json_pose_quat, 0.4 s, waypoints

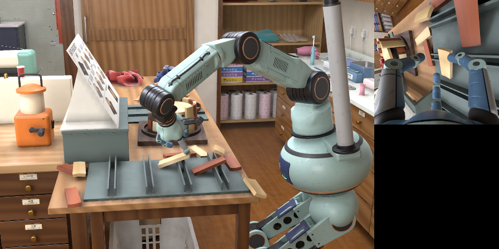R 428 236 99, -27 -63 -73, 50 56 -67, 52, tips 0 -35 146, 29 17 146, -29 16 147. Base. Camera 464 1737 633, -4 -95 -30, -100 4 0
{"arm": {"position": [0.428, 0.236, 0.099], "rotation": [0.030, -0.294, -0.882, 0.368], "gripper": 0.052, "thumb": [0.000, -0.035, 0.146], "index": [0.029, 0.017, 0.146], "middle": [-0.029, 0.016, 0.147]}, "base": [0.000, 0.000, 0.000]}

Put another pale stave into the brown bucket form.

{"arm": {"position": [0.419, 0.234, 0.105], "rotation": [-0.066, -0.006, -0.903, 0.424], "gripper": 0.056, "thumb": [0.000, -0.036, 0.147], "index": [0.031, 0.018, 0.147], "middle": [-0.031, 0.018, 0.147]}}
